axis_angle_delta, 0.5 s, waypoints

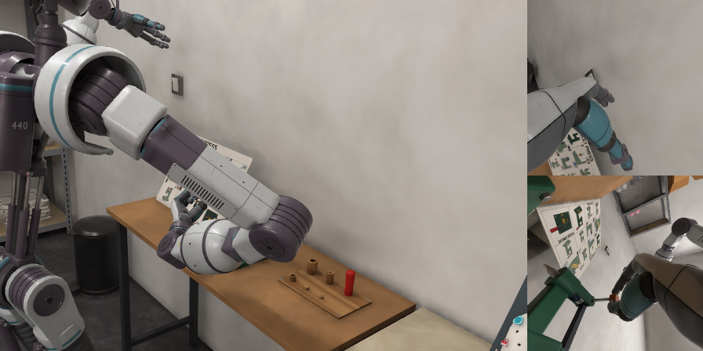R 479 -119 229, 81 -17 56, 18 98 3, 4, tips 22 41 152, 24 76 155, 9 55 80. L 756 336 645, 48 -84 -27, -71 -55 44, 119, tips 21 14 152, 30 -130 154, 6 -130 154. Base. Camera -735 -1159 837, 78 53 -33, 57 -82 5

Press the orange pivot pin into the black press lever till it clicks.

right position: 1.0 -0.3 0.1; gripper: 0.0; thumb: 0.3 2.6 -0.9; index: 0.4 -2.7 -1.1; middle: 0.0 0.0 0.0
left position: 0.0 0.0 0.0; thumb: 0.0 0.0 0.0; middle: 0.0 0.0 0.0
base: 0.0 0.0 0.0
